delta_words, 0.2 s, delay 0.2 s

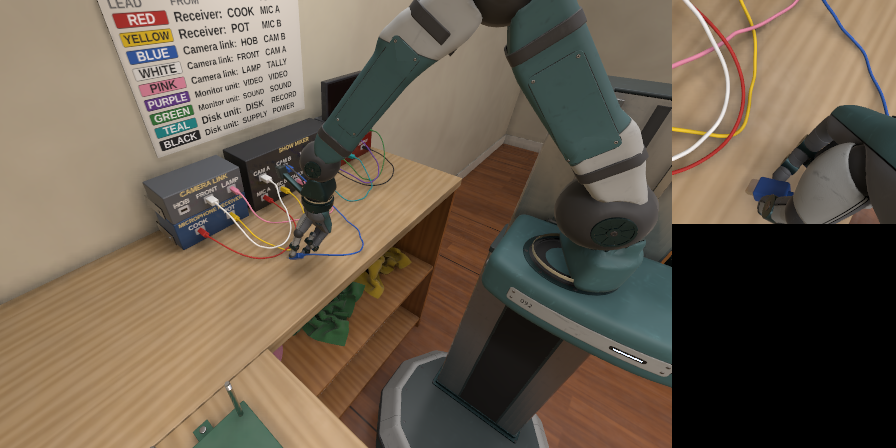R -87 494 524, -54 76 -36, 55 64 53, 7, tips 15 32 124, 15 62 125, 6 45 63. Base. Camera 540, 0 62 79, 100 0 0

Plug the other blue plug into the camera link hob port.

R right 5 up 2 away 17 tipnear 5 cw 24 tipright 19 close 7t501508498i501492498m500500500 B500500500
